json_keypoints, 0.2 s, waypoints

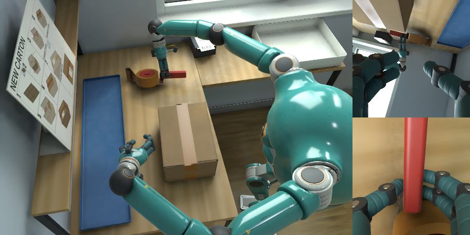R 568 -451 50, -18 40 -90, -10 90 42, 16, tips 0 -16 145, 12 18 146, -12 16 146. L 614 77 276, -4 -85 -52, 97 9 -22, 31, tips 0 25 146, 12 -23 147, -12 -23 147. Base. Camera 454 598 1144, 4 -58 -81, -100 -4 -2
{"right": {"points": [590.4, -499.3, 157.5, 570.3, -467.3, 42.2, 566.7, -435.0, 57.4], "thumb": [0.0, -16.0, 144.6], "index": [11.5, 18.1, 146.3], "middle": [-11.5, 16.1, 146.2]}, "left": {"points": [618.6, 179.5, 338.6, 638.9, 79.8, 270.1, 589.8, 75.1, 281.2], "thumb": [0.0, 24.7, 146.2], "index": [11.5, -23.1, 147.1], "middle": [-11.5, -22.9, 146.8]}, "base": [0.0, 0.0, 0.000]}

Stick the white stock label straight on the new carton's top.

{"right": {"points": [592.9, -494.9, 159.8, 570.2, -473.5, 43.5, 566.1, -453.8, 49.8], "thumb": [0.0, 9.6, 131.4], "index": [11.5, -6.0, 135.6], "middle": [-11.5, 0.4, 139.8]}, "left": {"points": [618.2, 179.6, 338.6, 638.8, 79.9, 270.0, 589.1, 75.1, 281.2], "thumb": [0.0, 24.8, 146.3], "index": [11.5, -23.4, 147.1], "middle": [-11.5, -23.2, 146.9]}, "base": [-0.1, 0.2, 0.000]}
